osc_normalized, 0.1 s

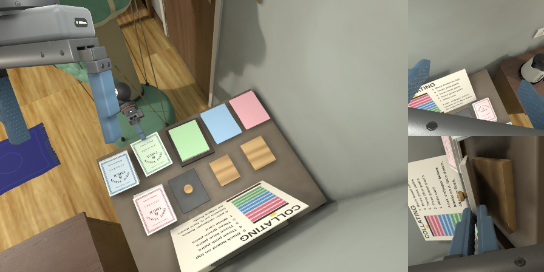R 490 -122 860, 93 -18 -33, -32 4 -94, 6. L 760 -241 1590, 62 -38 -69, -67 -71 -21, 110. Base. Camera 946 -195 1859, -28 25 -93, 64 77 2

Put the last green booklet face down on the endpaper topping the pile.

[0.006, 0.015, 0.106, -0.097, -0.007, 0.021, 0.99, 0.000, 0.002, 0.000, 0.000, 0.000, 0.000, -1.00, 0.000, 0.000, 0.000]
